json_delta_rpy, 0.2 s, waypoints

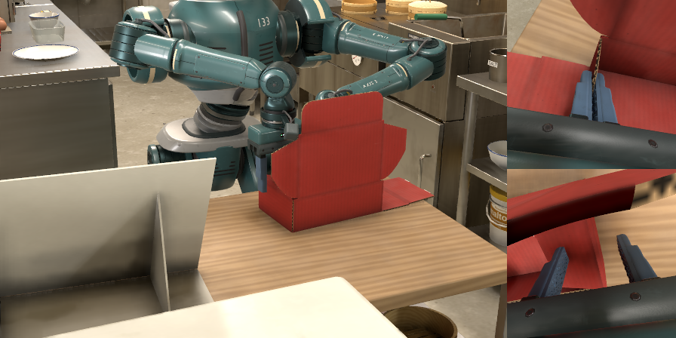R 529 -72 81, 0 1 -100, 12 -99 -1, 60. L 526 136 44, 80 9 -59, 12 -99 0, 2. Base. Camera 1891 -652 680, -87 34 -36, 36 93 0

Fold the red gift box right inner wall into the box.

{"right": {"position": {"x": 8.3, "y": 7.5, "z": -20.0}, "rotation": {"roll": 1.5, "pitch": -13.4, "yaw": -0.2}, "grip": 0.36}, "left": {"position": {"x": 0.5, "y": 2.0, "z": -14.0}, "rotation": {"roll": 0.5, "pitch": 0.7, "yaw": 0.1}, "grip": 0.03}, "base": {"forward": 0.1, "left": 0.3, "turn_left": 0.0}}
